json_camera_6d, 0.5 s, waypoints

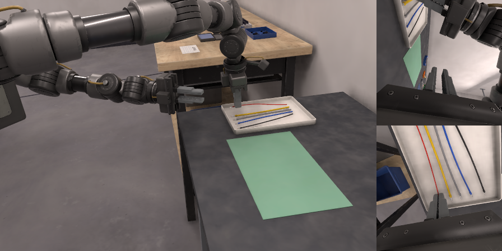R 160 -72 1096, 14 81 57, 7 57 -82, 1. L 30 -83 959, 92 11 -38, -8 -88 -46, 14. Camera 494, -8 -88 -46
{"right": {"position": [0.160, -0.072, 1.096], "rotation": [0.988, -0.156, -0.020, 0.074, 0.570, -0.818], "gripper": 0.001}, "left": {"position": [0.030, -0.083, 0.959], "rotation": [0.384, -0.454, 0.804, -0.080, -0.884, -0.461], "gripper": 0.014}}

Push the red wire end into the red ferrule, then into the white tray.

{"right": {"position": [0.162, -0.055, 1.105], "rotation": [0.988, -0.156, -0.019, 0.074, 0.570, -0.818], "gripper": 0.000}, "left": {"position": [0.030, -0.083, 0.959], "rotation": [0.381, -0.455, 0.805, -0.080, -0.884, -0.461], "gripper": 0.014}}
